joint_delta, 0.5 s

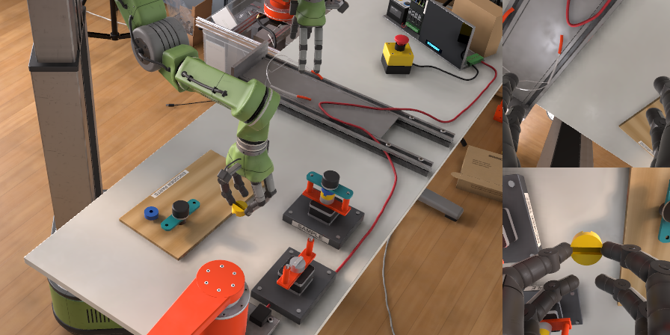R joints 55 -15 52 66 133 130 -59, 301 -520 142, -1 0 -100, -72 69 1, 26, tips 18 -20 146, 18 22 146, -18 17 145, -18 -16 144. L joints -35 9 51 48 127 138 -107, 483 -88 227, 0 0 -100, 0 -100 0, 126, tips 18 74 147, 18 -74 147, -18 -74 147, -18 74 147. Torso joints 839. Base. Camera 135 -1581 1207, 12 73 -67, 99 -10 7

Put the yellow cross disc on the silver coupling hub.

R478804353292562406524484t500505499i501493499m500499501r500501501 L500499502500499501499500 B500500500
